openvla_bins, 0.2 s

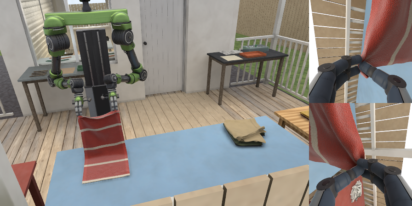R -498 78 1477, 23 77 -60, 7 -63 -78, 0, tips 0 -2 140, 12 2 143, -12 6 146. L -270 44 1523, 23 77 -60, -7 63 78, 0, tips 0 6 142, 12 -6 145, -12 -6 145. Base. Camera 1857, -4 -89 -45

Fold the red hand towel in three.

125 135 149 140 126 130 0 128 128 128 128 128 128 128 128 128 126 135 149 141 128 131 1 128 128 128 128 128 128 128 128 128 128 128 128
